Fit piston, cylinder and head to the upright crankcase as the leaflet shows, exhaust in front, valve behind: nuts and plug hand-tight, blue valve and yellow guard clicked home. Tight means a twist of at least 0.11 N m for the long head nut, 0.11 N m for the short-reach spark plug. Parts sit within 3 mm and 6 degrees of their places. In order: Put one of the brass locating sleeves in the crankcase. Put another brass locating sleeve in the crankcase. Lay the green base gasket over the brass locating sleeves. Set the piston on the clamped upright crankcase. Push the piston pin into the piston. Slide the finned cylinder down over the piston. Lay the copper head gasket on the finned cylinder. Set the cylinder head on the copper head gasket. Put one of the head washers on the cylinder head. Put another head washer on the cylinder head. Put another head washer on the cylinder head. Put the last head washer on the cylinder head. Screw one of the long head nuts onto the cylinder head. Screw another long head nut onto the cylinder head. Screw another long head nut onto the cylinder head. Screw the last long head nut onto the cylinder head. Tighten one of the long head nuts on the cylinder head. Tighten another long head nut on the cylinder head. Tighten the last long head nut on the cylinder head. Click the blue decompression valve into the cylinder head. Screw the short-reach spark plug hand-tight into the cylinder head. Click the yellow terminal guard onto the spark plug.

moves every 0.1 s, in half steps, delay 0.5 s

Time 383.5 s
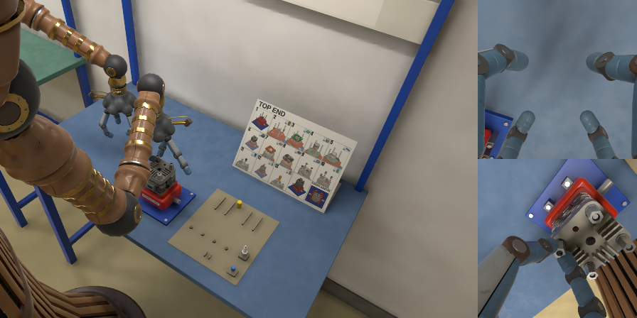C544 R448729489500600501438501422006t500489679i646500658m499514680r354500658e444679385 L406747542500600500437500577101t500560679i561500679m500440679r440500679e318619544

R498498497500598500500i497500502r508500505
R496498495500598500500i498500501r508500505
R496498495500596503500i497500502m500484491r508500505
R495498496500596503500t500513493i496500502r508500505
R495498496500598500500i496500502r509500505
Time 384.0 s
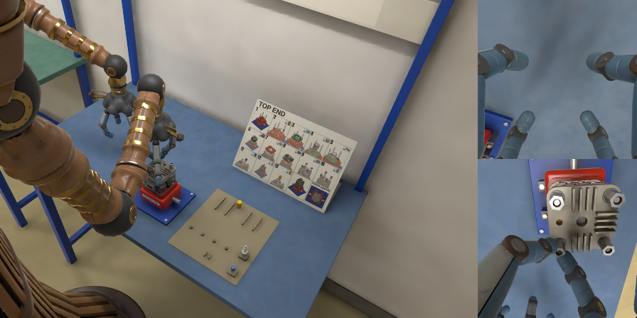C544 R448729489500600501400500491005t500488679i632500669m500513679r364500665e441680385 L406747542500600500437500577101t500560679i561500679m500440679r440500679e318619544

R495500496500596500500
R493500497501594502500i495500502r505500502
R493498497501594502500i495500503r504500502
R493498500501594502500i494500503m502484491r504500501
R493500500501592502500
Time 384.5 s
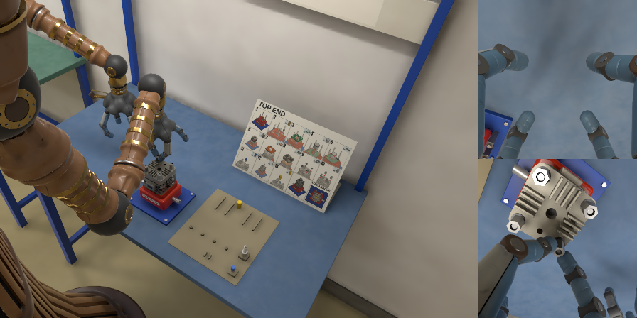C544 R448729488500600501427500569008t500486680i628500672m499514680r375500672e438680386 L406747542500600500437500577101t500560679i561500679m500440679r440500679e318619544

R496498501501592502500m503488493
R497498500501594502500i497500501
R497498500501594502500m505487492
R496498501503592500500i497500501
R498498501503594500500
